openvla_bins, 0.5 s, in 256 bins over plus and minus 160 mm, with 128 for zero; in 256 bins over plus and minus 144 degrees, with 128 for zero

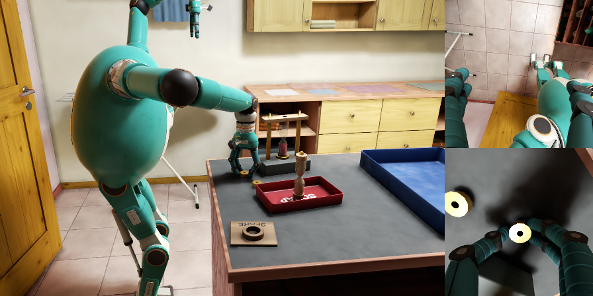R 76 81 1183, 1 94 33, -81 -19 55, 23, tips 0 -20 146, 12 19 147, -12 20 147. L -125 -533 1654, 1 94 34, 16 33 -93, 126, tips 0 75 145, 12 -74 147, -12 -74 147. Base. Camera 1355, -1 -94 -34

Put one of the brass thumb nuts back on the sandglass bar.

128 118 124 128 127 128 10 128 138 123 128 120 125 128 121 125 128 128 128 128 128 128 255 128 128 128 128 128 128 128 128 128 128 128 128
